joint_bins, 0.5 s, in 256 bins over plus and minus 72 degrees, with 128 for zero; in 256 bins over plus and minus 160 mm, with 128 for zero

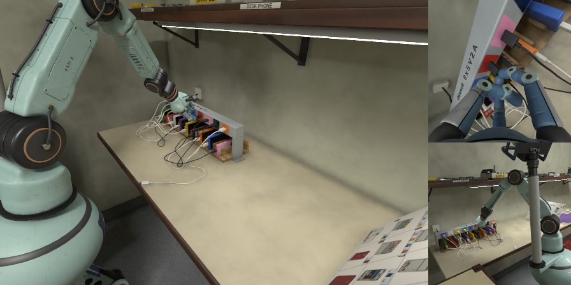R joints -26 27 110 -96 19 -63, 570 208 131, 66 1 -75, -75 4 -66, 13, tips 0 29 103, 7 2 143, -7 3 143. Torso joints 287. Base. Camera 7 -655 536, 55 70 -46, 79 -62 1

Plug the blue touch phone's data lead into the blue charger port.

128 128 128 128 128 128 48 128 128 128 129 128 128 127 129 128 128 128 128 128
